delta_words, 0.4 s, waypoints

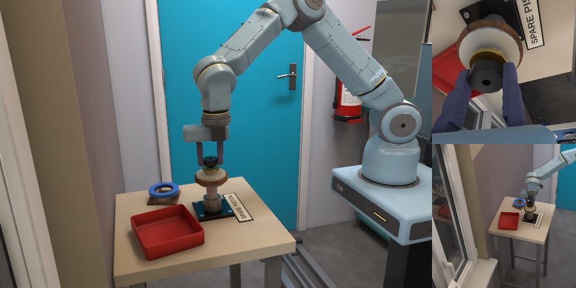R -7 303 786, 0 100 -1, 99 0 12, 35. Camera 442, -1 32 95, 100 4 0

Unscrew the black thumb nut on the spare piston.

R left 7 away 13 ccw 47 tipleft 1 open 10
